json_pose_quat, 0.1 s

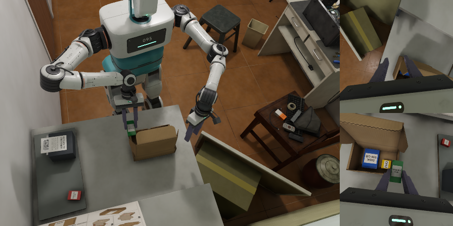R 419 -212 976, 44 -15 -89, -26 -96 4, 38. L 610 16 1025, 16 -18 -97, 25 -94 22, 55. Base. Camera 947 -442 2144, -38 33 -87, 48 87 12
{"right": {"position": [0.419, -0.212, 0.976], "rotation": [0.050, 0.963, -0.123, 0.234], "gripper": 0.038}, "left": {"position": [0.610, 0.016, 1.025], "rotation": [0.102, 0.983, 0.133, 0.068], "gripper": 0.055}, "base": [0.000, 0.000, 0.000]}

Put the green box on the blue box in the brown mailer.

{"right": {"position": [0.435, -0.161, 0.963], "rotation": [0.039, 0.960, -0.117, 0.249], "gripper": 0.028}, "left": {"rotation": [0.103, 0.983, 0.133, 0.068]}}
